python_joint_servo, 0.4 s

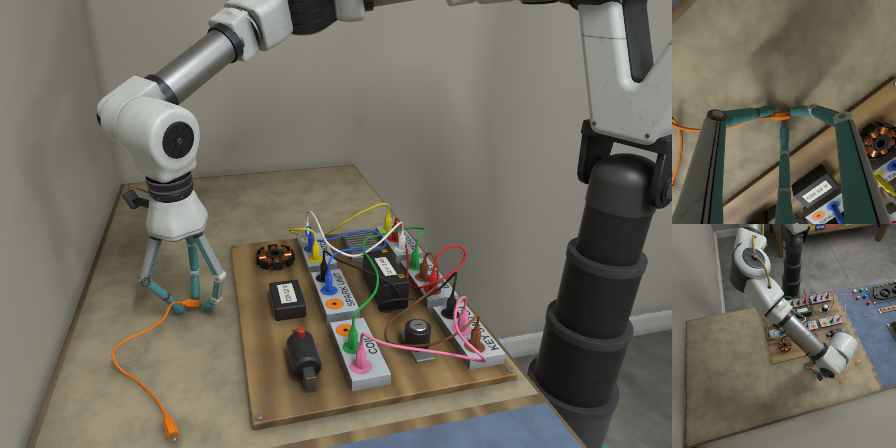R joints 84 36 -112 57 -87 72 19, 623 -304 5, -6 -13 -99, -100 -6 7, 28, tips 0 -22 199, 15 9 200, -19 12 200. Torso joints 466. Base. Camera 785 384 474, -48 -76 -44, -85 53 0
arm.servo_j([1.461, 0.632, -1.949, 1.001, -1.511, 1.253, 0.326])
arm.gripper.move(0.028)
arm.move_thumb(0.000, -0.022, 0.199)
arm.move_index(0.015, 0.009, 0.200)
arm.move_middle(-0.019, 0.012, 0.200)
torso.move(0.466)
base.move(0.000, 0.000, 0.000)

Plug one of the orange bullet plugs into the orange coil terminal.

arm.servo_j([1.475, 0.643, -1.949, 1.021, -1.512, 1.264, 0.332])
arm.move_thumb(0.000, -0.022, 0.200)
arm.move_middle(-0.020, 0.011, 0.199)
